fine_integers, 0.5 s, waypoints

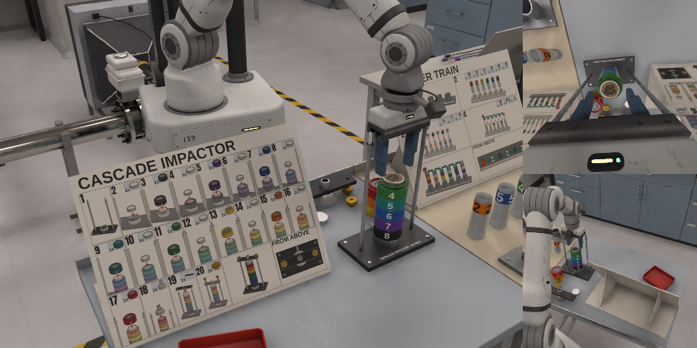R 552 291 192, 1 0 -100, 22 -98 0, 59. Base. Camera 1304 -193 683, -83 24 -51, 30 95 -3
55156,29136,19233,-31190,-3426,-122,5868,0,0,0

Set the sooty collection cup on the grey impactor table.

55200,29124,16990,-31175,-3429,-160,5482,-8,0,0
